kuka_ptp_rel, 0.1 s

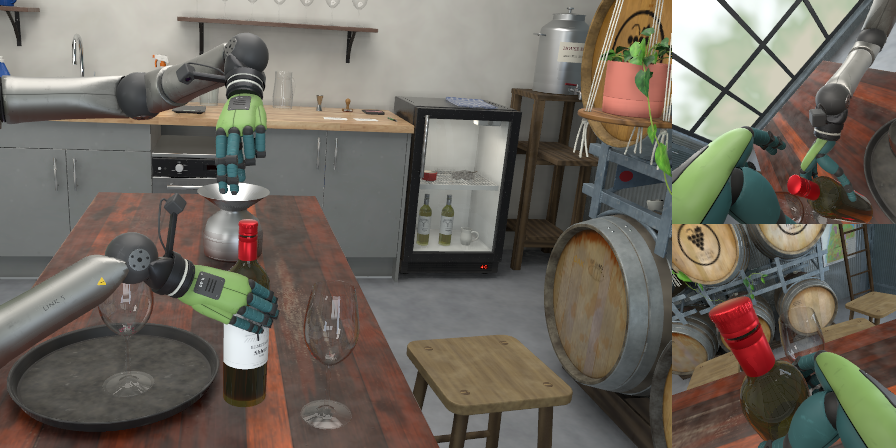R joints 37 17 -40 94 22 -53 81, 652 14 975, 23 75 -62, 95 -30 -1, 72, tips 15 1 124, 21 88 126, 4 89 126, -12 88 122, -27 86 109. L joints 91 25 -71 69 110 -76 -48, 623 39 1172, 10 -8 -99, 0 100 -8, 96, tips 15 10 123, 23 -102 125, 6 -105 125, -10 -40 66, -22 -39 60. Camera 805 -998 1425, -2 96 -29, 100 4 6

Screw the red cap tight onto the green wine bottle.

R: PTP_REL {A1 -0.10, A2 0.43, A3 0.20, A4 0.63, A5 0.31, A6 -0.32, A7 -0.05}
R: GRIP(92.6)
R: SET_thumb({thumb_x 0.0, thumb_y -4.5, thumb_z 0.0})
R: SET_index({index_x 0.0, index_y 5.7, index_z 0.0})
R: SET_middle({middle_x 0.0, middle_y 5.5, middle_z 0.0})
R: SET_ring({ring_x 0.0, ring_y 5.8, ring_z 0.0})
R: SET_little({little_x -0.1, little_y 7.2, little_z -3.0})
L: PTP_REL {A1 -0.49, A2 3.07, A3 0.11, A4 4.89, A5 -2.17, A6 3.56, A7 4.14}
